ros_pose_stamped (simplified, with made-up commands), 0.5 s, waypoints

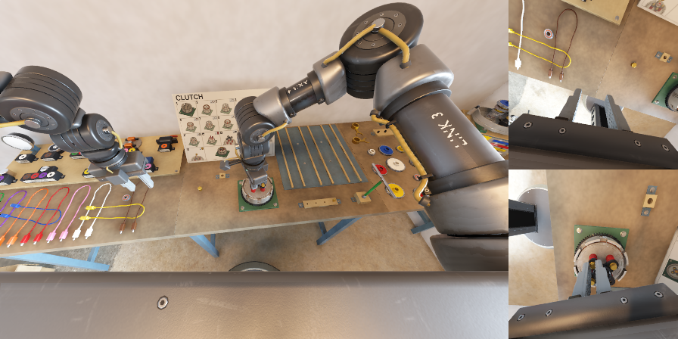R 437 3 112, 0 0 -100, 92 40 0, 10. L 386 345 194, 0 0 -100, 22 -98 0, 43. Base. Head 0 54. Camera 123 0 640, 58 0 -81, 0 -100 0
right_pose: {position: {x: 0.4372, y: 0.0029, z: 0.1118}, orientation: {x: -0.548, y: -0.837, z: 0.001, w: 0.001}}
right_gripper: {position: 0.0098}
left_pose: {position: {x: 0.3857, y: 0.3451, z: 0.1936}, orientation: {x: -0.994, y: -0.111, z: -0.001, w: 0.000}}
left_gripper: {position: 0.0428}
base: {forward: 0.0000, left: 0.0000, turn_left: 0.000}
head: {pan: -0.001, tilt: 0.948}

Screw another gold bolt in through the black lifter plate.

right_pose: {position: {x: 0.4380, y: 0.0030, z: 0.1116}, orientation: {x: -0.922, y: -0.387, z: -0.001, w: 0.001}}
right_gripper: {position: 0.0000}
left_pose: {position: {x: 0.3856, y: 0.3452, z: 0.1936}, orientation: {x: -0.994, y: -0.111, z: -0.001, w: 0.000}}
base: {forward: 0.0001, left: 0.0000, turn_left: 0.000}
